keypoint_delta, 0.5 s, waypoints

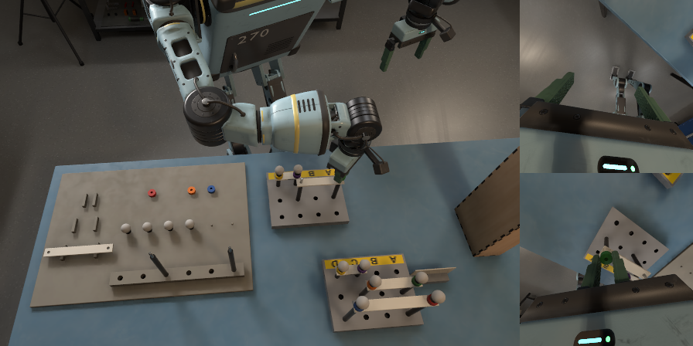R 207 778 479, 0 100 0, -65 0 -76, 21. L 396 694 802, 0 100 0, -90 0 -44, 110. Base. Camera 923, 0 85 53, 100 0 0

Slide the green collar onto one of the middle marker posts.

R500513500487500484513500516 L500500500 B500500500
